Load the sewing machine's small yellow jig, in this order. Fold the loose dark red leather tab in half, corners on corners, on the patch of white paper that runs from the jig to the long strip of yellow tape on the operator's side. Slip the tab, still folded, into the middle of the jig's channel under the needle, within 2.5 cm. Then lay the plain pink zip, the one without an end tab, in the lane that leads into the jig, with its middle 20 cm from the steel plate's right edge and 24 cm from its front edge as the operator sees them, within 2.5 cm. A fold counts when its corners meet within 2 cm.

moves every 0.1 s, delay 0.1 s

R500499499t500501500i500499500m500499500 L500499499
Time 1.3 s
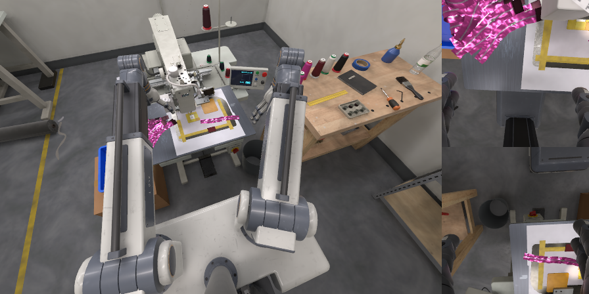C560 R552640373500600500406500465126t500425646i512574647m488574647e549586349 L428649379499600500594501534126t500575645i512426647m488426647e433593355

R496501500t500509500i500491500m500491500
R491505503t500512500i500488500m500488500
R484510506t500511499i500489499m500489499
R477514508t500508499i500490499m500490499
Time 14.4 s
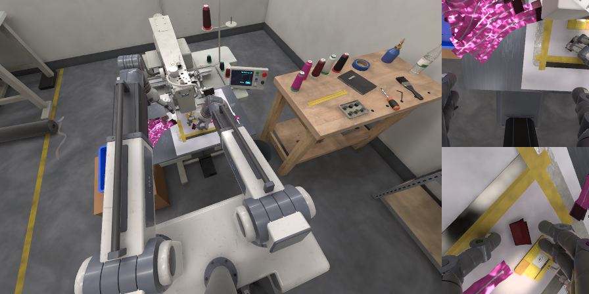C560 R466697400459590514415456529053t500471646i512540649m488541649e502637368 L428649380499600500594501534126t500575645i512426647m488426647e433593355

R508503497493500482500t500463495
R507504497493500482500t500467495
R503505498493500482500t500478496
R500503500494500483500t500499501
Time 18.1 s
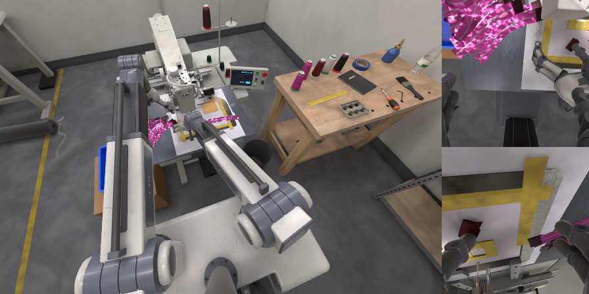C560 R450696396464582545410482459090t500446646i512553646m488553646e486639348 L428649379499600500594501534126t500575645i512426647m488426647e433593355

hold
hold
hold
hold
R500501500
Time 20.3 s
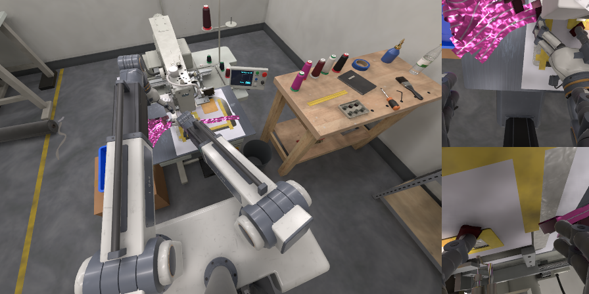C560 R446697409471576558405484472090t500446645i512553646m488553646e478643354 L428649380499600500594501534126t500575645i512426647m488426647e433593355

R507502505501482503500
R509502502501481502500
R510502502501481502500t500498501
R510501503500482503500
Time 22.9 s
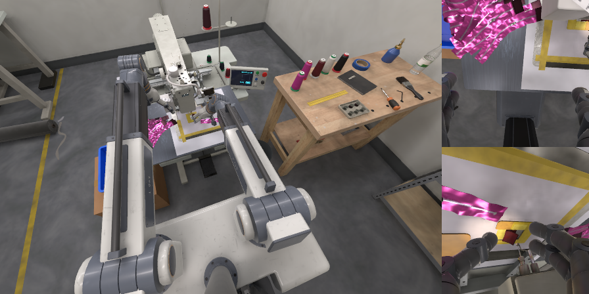C560 R471692411453583529426481436034t500472646i512523647m488523646e508635369 L428649379499600500594501534126t500575645i512426647m488426647e433593355

R523498506490511491500t500503500i500499500m500501500
R520499509489511490500t500506499i500498499m500498499
R519499511489511490500t500502500i500500501m500500501
R518499512490511491500t500501500i500499500m500499500
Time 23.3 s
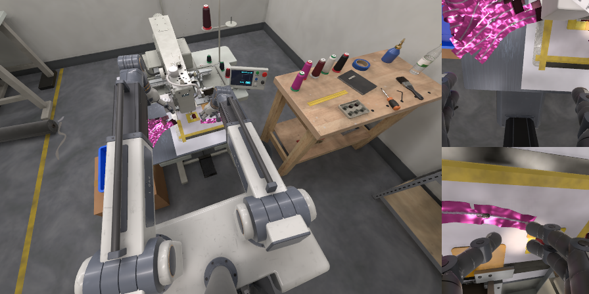C560 R483691414471593521413483454026t500477645i512520646m488520646e508630378 L428649379499600500594501534126t500575645i512426647m488426647e433593355

R518500511490511491500t500505499i500496499m500496499
R518500512490511490500t500501500i500499500m500499500
R517500512490510490500t500504499i500497499m500497499
R516500511490510492500t500499501i500502501m500502501
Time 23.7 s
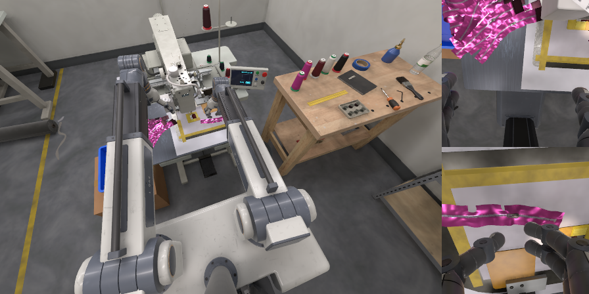C560 R491692419487599510405490470021t500480645i512518646m488518646e506628390 L428649379499600500594501534126t500575645i512426647m488426647e433593355

R514500509492509493500
R511499506494506494500
R507499504496504496500
R504499502i500501500
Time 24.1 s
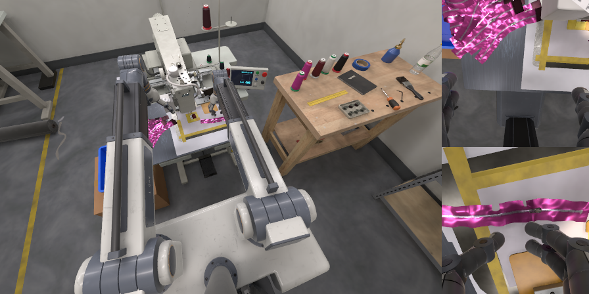C560 R492695425496600501402497481023t500479645i512519647m488519647e501630400 L424652382499600500594501534126t500575645i512426647m488426647e429595357

hold
hold
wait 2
R500499498
R501503494500499500500
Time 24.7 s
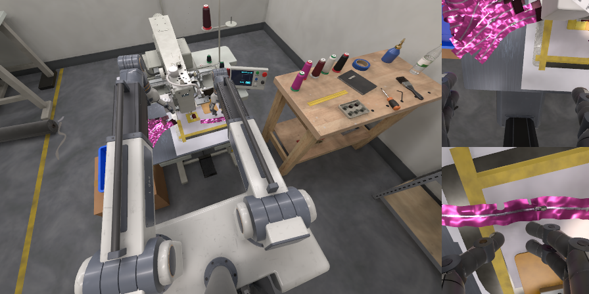C560 R493695425498600499402498483024t500479646i512520647m488519647e501630401 L424652382499600500594501534126t500575645i512426647m488426647e429595357

R503508489500497499500
R503510487500496499500
R503510489500497500500
R502509492500498500500
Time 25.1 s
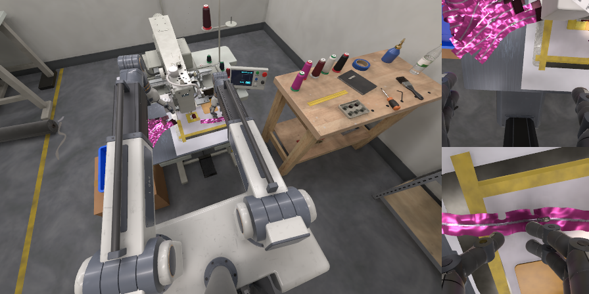C560 R494699421499600499402498479024t500479646i512520647m488519647e502634397 L424652382499600500594501534126t500575645i512426647m488426647e429595357

R502508495
R500505498
R500503499
R500502499
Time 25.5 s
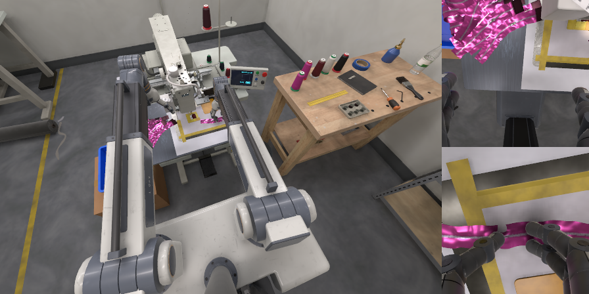C560 R494702420499600499403499478024t500479645i512520647m488519647e502636396 L424652382499600500594501534126t500575645i512426647m488426647e429595357

R500502499
hold
Rm500501500
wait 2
Rt500504500i500495500m500495500
hold
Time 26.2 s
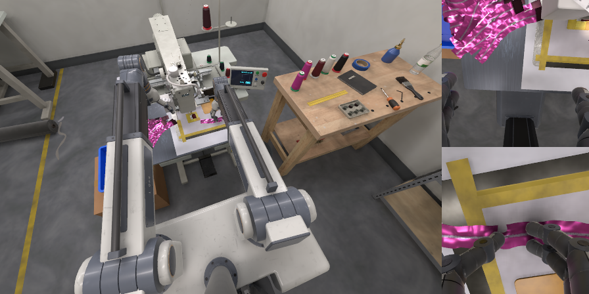C560 R499700418499600500403499478023t500480645i512519647m488519647e506634394 L428649380499600500594501534126t500575645i512426647m488426647e433593355

Rt500504500i500495500m500495500
Rt500504500i500495500m500495500
R500501499t500504500i500495500m500495500
Rt500504500i500495500m500495500
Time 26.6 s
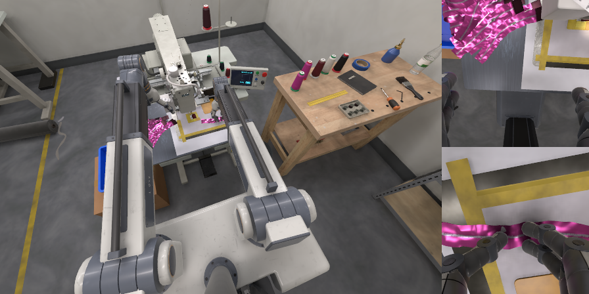C560 R499700418499600499403499478014t500483645i512515647m488514647e506634394 L428649380499600500594501534126t500575645i512426647m488426647e433593355

R500502499t500504500i500495500m500495500
Rt500504500i500495500m500495500
Rt500504500i500495500m500495500
Rt500504500i500495500m500495500
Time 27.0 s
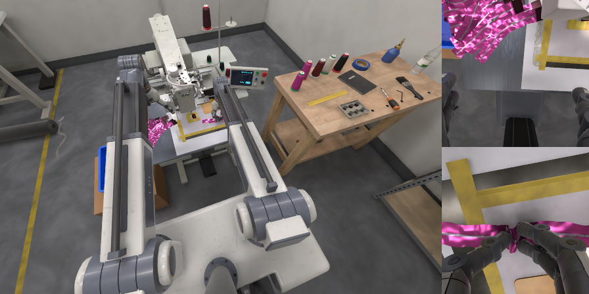C560 R499700418499600499403499478004t500488645i512509647m488508647e506634394 L428649380499600500594501534126t500575645i512426647m488426647e433593355

Rt500504500i500495500m500495500
R500501499t500505500i500495500m500495500
Rt500501500i500494500m500495500
R500502499t500503499i500497499m500497499
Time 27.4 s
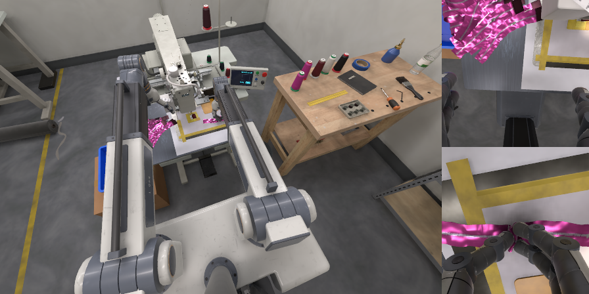C560 R499699418499600499403499478000t500490646i512505648m488504647e506634394 L428649380499600500594501534126t500575645i512426647m488426647e433593355

Rt500508497i500493497m500494497
Rt500513494i500491495m500491495
hold
hold
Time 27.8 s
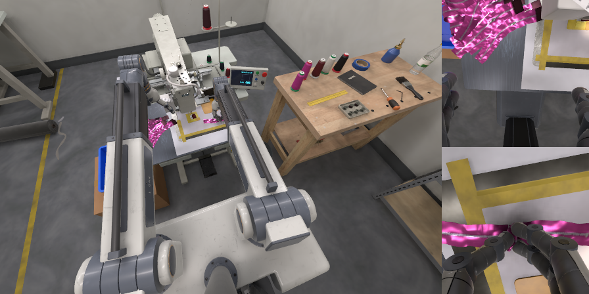C560 R499700418499600499403499478000t500490645i512504647m488503646e506634394 L428649380499600500594501534126t500575645i512426647m488426647e433593355

hold
Rt500512495
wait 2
R500493499
R500487500
R498481503500498500500
R496478508500497500500
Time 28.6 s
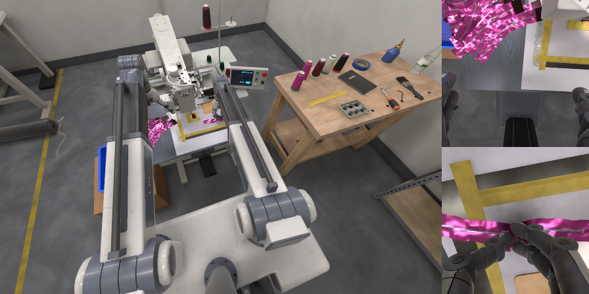C560 R494700420499600499403499478000t500490646i512504647m488503646e502634396 L424652382499600500594501534126t500575645i512426647m488426647e429595357

R493479516500495500500
R491484523501494500500
R489490527501493500500
R488496527500493501500
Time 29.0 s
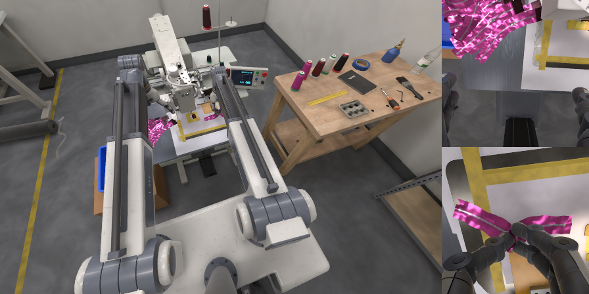C560 R495689426499600500405499470000t500490646i512504647m488503646e503625403 L428649380499600500594501534126t500575645i512426647m488426647e433593355

R490504524500494501500
R494510519500495500500
R498514510
R500513503501499500500
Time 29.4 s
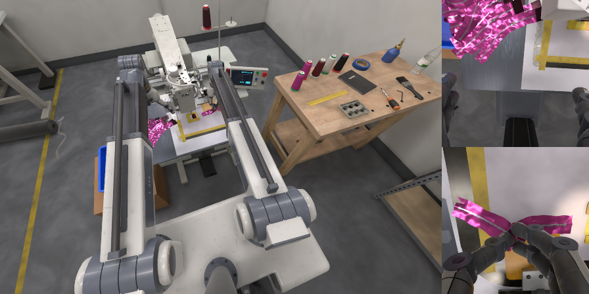C560 R487694437499600499407498462000t500490646i512504647m488503646e496629413 L424652382499600500594501534126t500575645i512426647m488426647e429595357

R501508499
hold
hold
hold
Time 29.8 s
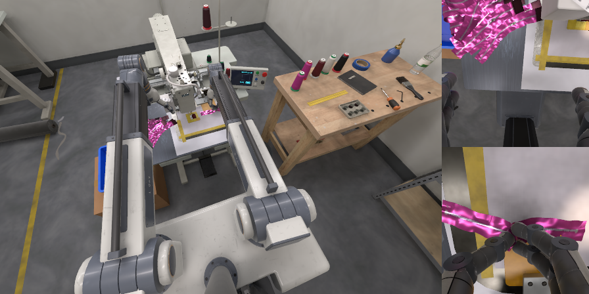C560 R487698438499600500408498462000t500490646i512504647m488503646e495633414 L424652382499600500594501534126t500575645i512426647m488426647e429595357

R500499501500498500500
R498501501500496500500
R495502500500497501500
R491502497499499502500
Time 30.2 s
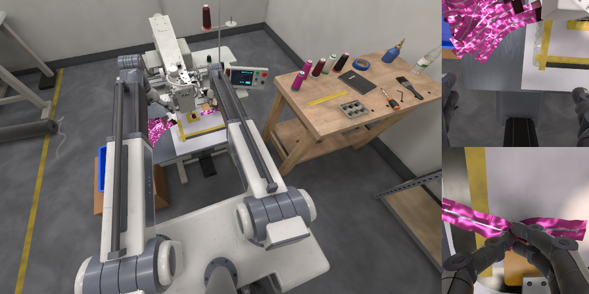C560 R487698438499600499409498459000t500490646i512504647m488503646e495633415 L424652382499600500594501534126t500575645i512426647m488426647e429595357

R489502496499499502500
R488503495499499502500
R489503495
R491502495500499502500
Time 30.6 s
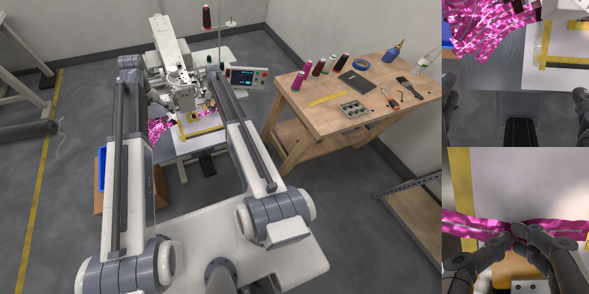C560 R483700437496600498410495457000t500490646i512504647m488503646e493635415 L424652382499600500594501534126t500575645i512426647m488426647e429595357

R493501495
R494501495500499501500
R496500496
R498499498
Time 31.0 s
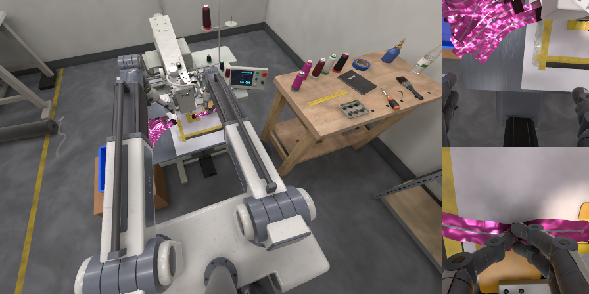C560 R479701435494600498410494456000t500490646i512504647m488503646e491636413 L424652382499600500594501534126t500575645i512426647m488426647e429595357

hold
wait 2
Rt500507497i500497498m500497498
Rt500498499i500507500m500507500
Rt500491500i500513500m500514500
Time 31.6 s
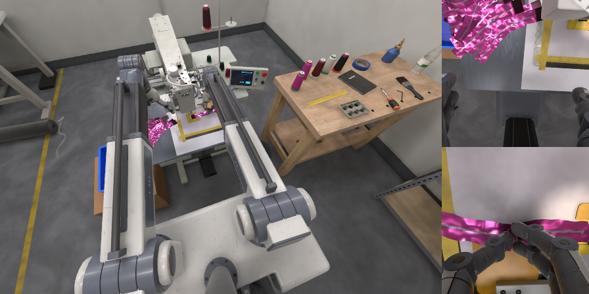C560 R483699433494600498410494456000t500490645i512504647m488504646e495634411 L428649379499600500594501534126t500575645i512426647m488426647e433593355

Rt500490500i500514500m500514500
Rt500490500i500509500
Rt500493501m500504500
Rt500495501
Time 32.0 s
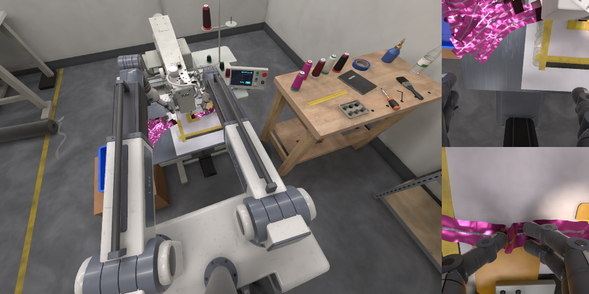C560 R483699433494600498410494456020t500481645i512517646m488518646e495634411 L428649379499600500594501534126t500575645i512426647m488426647e433593355

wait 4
Rt500499501
hold
Rt500500501
hold
hold
R500498498501500502500t500500501
R501497498503500503500
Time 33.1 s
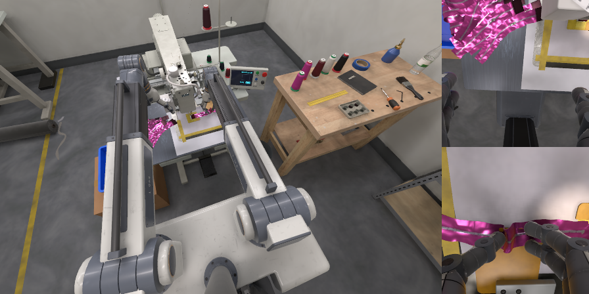C560 R483699433493600498410493456021t500480646i512518646m488518646e495634410 L428649379499600500594501534126t500575645i512426647m488426647e433593355

R502494496505500505500
R504491494506500506500t500501500
R506486489506500506500t500501499
R508483484505500505500
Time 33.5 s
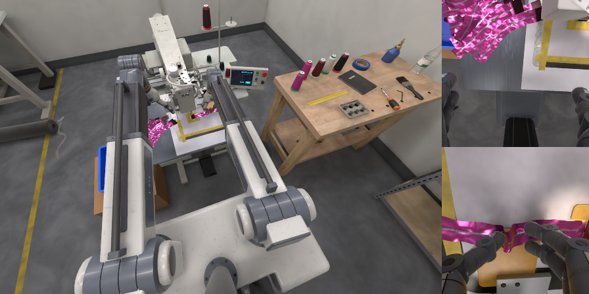C560 R480699434487599505411490456021t500480646i512518646m488518646e494635408 L424652382499600500594501534126t500575645i512426647m488426647e429595357

R507485485504500504500
R505489489502500503500
R503494494501500502500
R501497497
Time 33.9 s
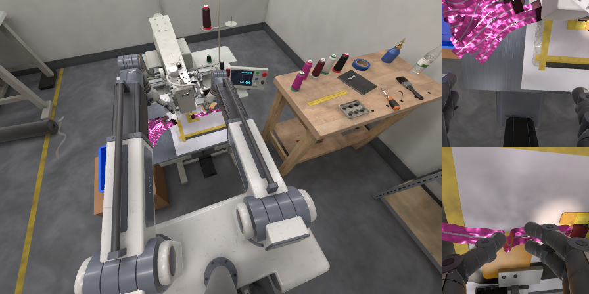C560 R487691426481598509411487455020t500481646i512518646m488518646e505628396 L428649379499600500594501534126t500575645i512426647m488426647e433593355

hold
hold
R504495493t500491500i500509500m500509500
R509491486t500483500i500517500m500517500
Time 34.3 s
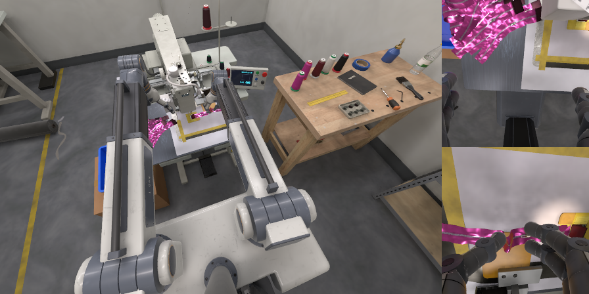C560 R483693428481598509412487455024t500479646i512520646m488520646e501630398 L424652382499600500594501534126t500575645i512426647m488426647e429595357

R516485477t500482500i500518500m500518500
R523479471500500499500
R533474473499502497500
R542473480497503495500
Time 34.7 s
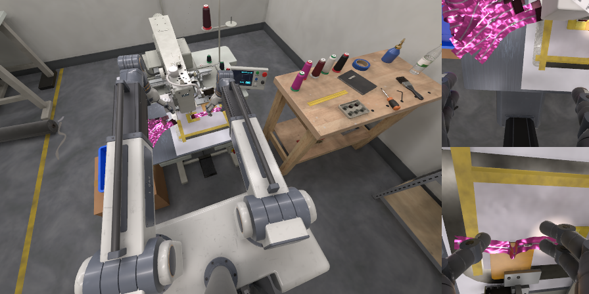C560 R490687419482598510411488455057t500462646i512536647m488536646e506625390 L424652382499600500594501534126t500575645i512426647m488426647e429595357

R546472486496504494500
R547472488496504494500
R547471488496504494500
R547471489496504494500
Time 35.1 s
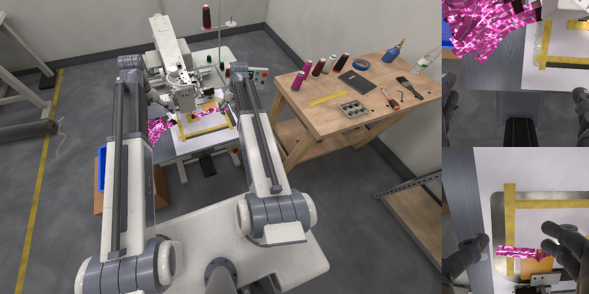C560 R513674412491599505408494462060t500461646i512538646m488537646e521613384 L424652382499600500594501534126t500575645i512426647m488426647e429595357

R545474490496503494500
R540477490496503494500
R530482492
R519487495498502497500
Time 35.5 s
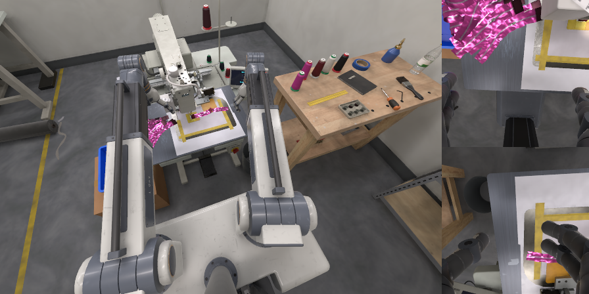C560 R534662407498600501406499466060t500461646i512538646m488537646e536603381 L428649379499600500594501534126t500575645i512426647m488426647e433593355

R509493497499501498500
R503497499
hold
hold
hold
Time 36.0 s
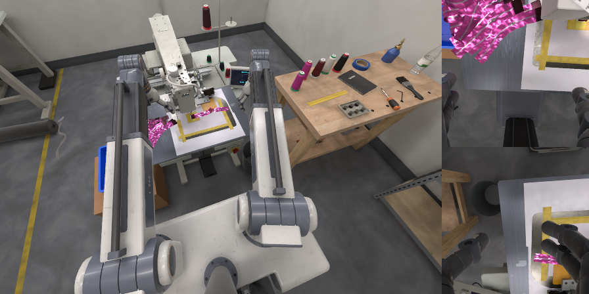C560 R537661406500600500406500467060t500461646i512538646m488537646e537601381 L428649379499600500594501534126t500575645i512426647m488426647e433593355

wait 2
R499499498
hold
R500499499
hold
R500499499
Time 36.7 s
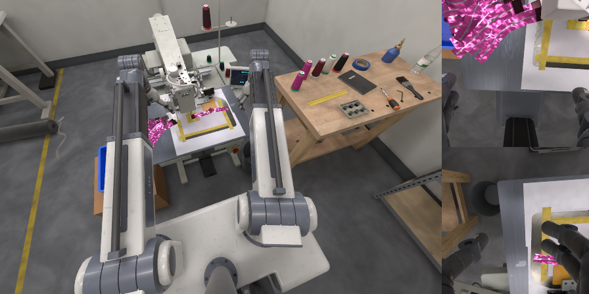C560 R536661406500600500406500467060t500461646i512538646m488537646e537602381 L428649379499600500594501534126t500575645i512426647m488426647e433593355

hold
hold
hold
hold
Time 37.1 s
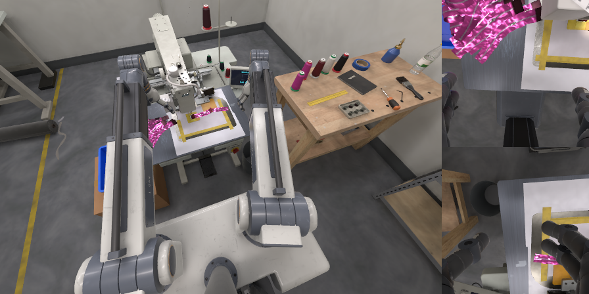C560 R536661406500600500406500467060t500461646i512538646m488537646e537602381 L428649379499600500594501534126t500575645i512426647m488426647e433593355

hold
hold
hold
hold
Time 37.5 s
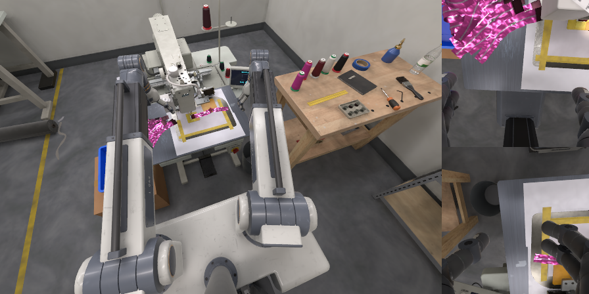C560 R536661406500600500406500467060t500461646i512538646m488537646e537602381 L428649379499600500594501534126t500575645i512426647m488426647e433593355

done
